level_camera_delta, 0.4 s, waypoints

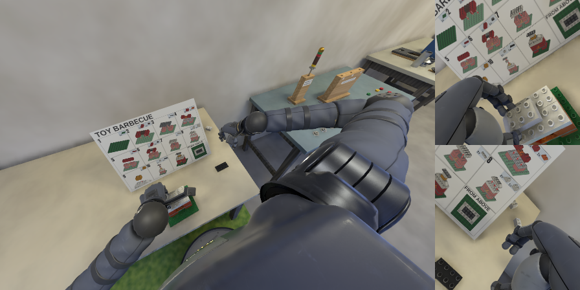R 49 533 415, 0 100 0, -65 0 76, 51, tips 15 14 124, 24 80 125, 6 79 125, -10 40 67, -21 39 60. L -191 553 160, 0 100 1, 55 0 -84, 27, tips 15 -23 124, 24 -65 125, 6 -66 124, -10 -43 56, -22 -41 51. Base. Head -37 53. Camera 664, 0 80 60, 100 0 0

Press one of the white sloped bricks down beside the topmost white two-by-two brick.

R508501602500481500499t500500500i501500500m500500500r500500500l500500500 L500499500499500500515t500509500i500488500m500491500r500501502l500501501 B499500500 E501500
